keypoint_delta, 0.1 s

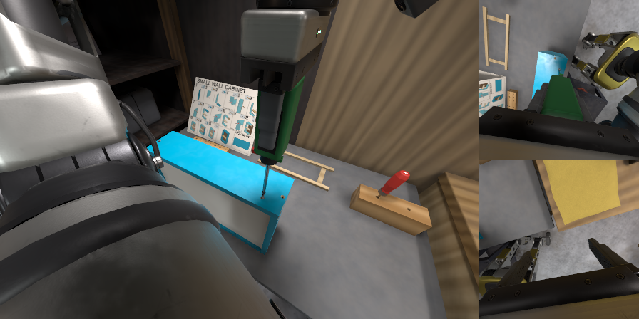R 456 205 -129, 1 100 0, 82 -1 -57, 110. L 48 123 188, 1 100 -1, -49 0 -87, 42. Base. Head 50 44. Camera 542, 0 70 72, 100 0 0

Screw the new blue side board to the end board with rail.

R500500500 L500505500504499509494499491 B500500500
